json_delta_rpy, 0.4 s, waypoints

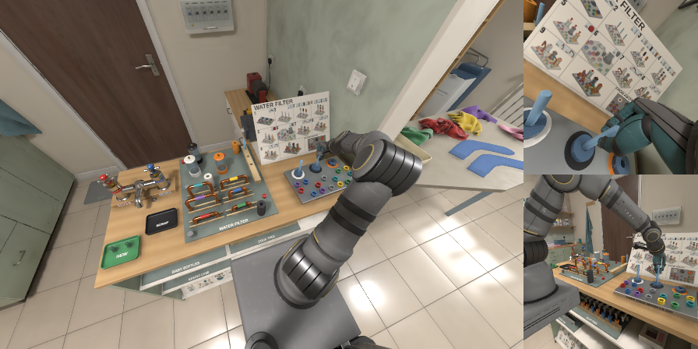R 477 -314 951, 3 3 -100, 97 -25 2, 4, tips 12 28 104, 17 46 106, 3 43 104. Base. Head -19 51. Camera 11 133 1543, 60 -20 -78, -32 -95 0

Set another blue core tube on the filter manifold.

{"arm": {"position": {"x": -0.9, "y": -0.1, "z": -8.5}, "rotation": {"roll": 0.0, "pitch": 0.1, "yaw": 0.0}, "grip": 0.00, "thumb": {"thumb_x": 2.0, "thumb_y": 17.0, "thumb_z": -6.0}, "index": {"index_x": 0.0, "index_y": -15.0, "index_z": -7.0}, "middle": {"middle_x": 1.0, "middle_y": -3.1, "middle_z": -1.0}}}
